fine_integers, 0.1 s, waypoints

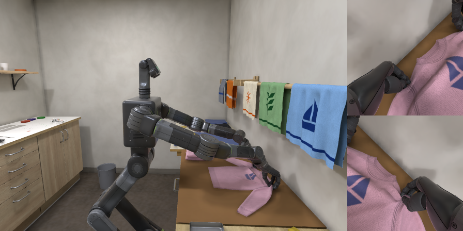R 679 -90 815, 0 0 -100, 98 18 0, 0, tips 15 49 120, 24 57 125, 4 58 126, -13 52 122, -28 54 109. L 679 155 816, 0 0 -100, -99 17 0, 0, tips 15 -59 118, 22 -50 125, 5 -47 125, -12 -47 122, -27 -49 109. Base. Camera 238 -1155 1390, -6 98 -18, 100 6 -1
67882,-8983,81530,20150,24054,23,0,1482,4904,12050,2365,5723,12509,381,5784,12556,-1264,5169,12191,-2755,5352,10907,67916,15480,81643,20245,-23974,4,0,1458,-5904,11799,2228,-4989,12543,465,-4651,12508,-1217,-4703,12189,-2746,-4912,10930,0,0,0

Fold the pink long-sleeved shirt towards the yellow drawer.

67876,-8991,81459,20252,23998,-22,0,2002,7624,10318,1948,3630,11538,469,4602,11984,-1262,5216,12185,-2711,5426,10907,67943,15485,82443,20362,-23931,56,0,1513,-3864,12418,2133,-5480,12480,365,-5431,12538,-1251,-5603,12183,-2739,-5761,10925,33,-35,-3
